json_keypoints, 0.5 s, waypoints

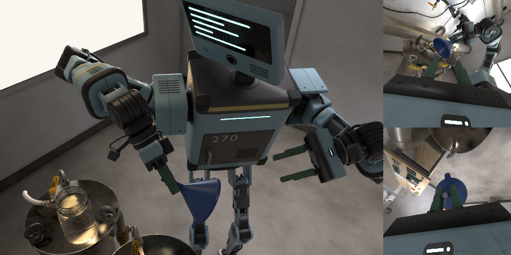R 457 -272 290, 44 44 -78, -87 1 -49, 17. L 479 -26 346, -2 -95 -30, -85 -14 51, 40. Camera 952 -318 854, -78 13 -61, 14 99 3
{"right": {"points": [403.8, -324.8, 384.0, 473.1, -272.4, 299.1, 440.7, -272.1, 281.0]}, "left": {"points": [481.2, 88.5, 382.0, 453.0, -30.2, 361.2, 504.3, -21.6, 330.5]}}

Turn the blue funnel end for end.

{"right": {"points": [416.3, -284.1, 357.0, 493.0, -215.8, 292.9, 465.8, -206.5, 278.3]}, "left": {"points": [487.3, 57.8, 379.5, 462.2, -61.2, 356.8, 508.3, -48.6, 319.9]}}
